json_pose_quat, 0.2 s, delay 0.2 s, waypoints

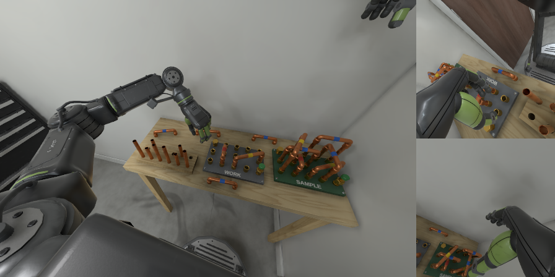R 551 -181 522, 0 0 -100, 100 -4 0, 96, tips 15 -12 123, 21 106 124, 4 106 125, -13 107 122, -28 104 102. L 444 182 161, 7 -6 -100, 42 91 -3, 37, tips 15 -17 125, 24 -70 126, 6 -70 126, -10 -40 66, -22 -39 59. Base. Camera 99 26 559, 64 22 -74, 32 -95 0
{"right": {"position": [0.551, -0.181, 0.522], "rotation": [0.001, -0.720, -0.694, 0.002], "gripper": 0.096, "thumb": [0.015, -0.012, 0.123], "index": [0.021, 0.106, 0.124], "middle": [0.004, 0.106, 0.125], "ring": [-0.013, 0.107, 0.122], "little": [-0.028, 0.104, 0.102]}, "left": {"position": [0.444, 0.182, 0.161], "rotation": [0.041, 0.216, 0.975, -0.022], "gripper": 0.037, "thumb": [0.015, -0.017, 0.125], "index": [0.024, -0.070, 0.126], "middle": [0.006, -0.070, 0.126], "ring": [-0.010, -0.040, 0.066], "little": [-0.022, -0.039, 0.059]}, "base": [0.000, 0.000, 0.000]}

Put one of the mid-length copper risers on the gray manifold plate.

{"right": {"rotation": [0.000, -0.720, -0.694, 0.003]}, "left": {"position": [0.432, 0.258, 0.138], "rotation": [0.008, 0.112, 0.994, -0.018], "gripper": 0.030, "thumb": [0.015, -0.023, 0.124], "index": [0.024, -0.069, 0.126], "middle": [0.006, -0.069, 0.126], "ring": [-0.010, -0.040, 0.067], "little": [-0.021, -0.040, 0.058]}}
